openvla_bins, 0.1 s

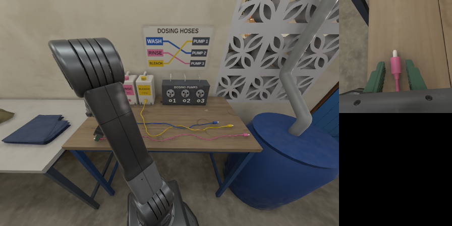R -424 141 678, -57 66 48, -3 -61 80, 34. Base. Camera 553, 0 -79 -61

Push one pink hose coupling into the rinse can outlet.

127 131 130 128 128 128 79 128 128 128
